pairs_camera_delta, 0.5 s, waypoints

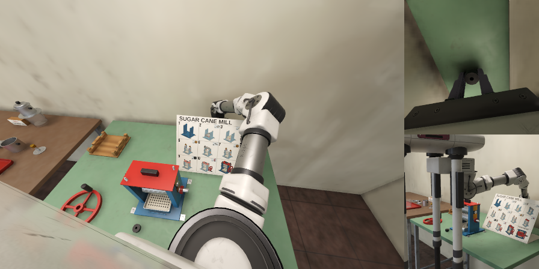R 90 4 890, 0 68 73, -12 73 -68, 29. Base. Camera 670, 0 -68 -73

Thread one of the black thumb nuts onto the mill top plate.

position x=-1 y=-67 z=-73 rotation rx=+0.0 ry=-0.1 rz=+0.0 grip=-28 | base forward=+0 left=+0 turn_left=+0.0
